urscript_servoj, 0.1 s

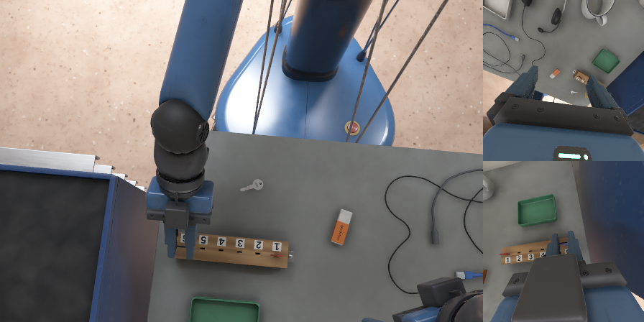R joints 11 -14 90 16 -31 -22, 486 -263 884, 73 0 -69, 1 -100 0, 18. L joints -21 23 93 0 -113 -139, 541 41 1076, 6 -3 -100, 34 -94 5, 94. Torso joints 845. Camera 477 -167 1627, -19 -2 -98, -9 100 0
servoj([0.1945, -0.2442, 1.5760, 0.2834, -0.5447, -0.3822]) # right
rq_move(205) # right
servoj([-0.3602, 0.4058, 1.6283, 0.0047, -1.9683, -2.4304]) # left
rq_move(0) # left
set_torso([0.845])

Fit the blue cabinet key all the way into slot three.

servoj([0.1108, -0.2621, 1.6355, 0.1600, -0.5660, -0.2156]) # right
rq_move(255) # right
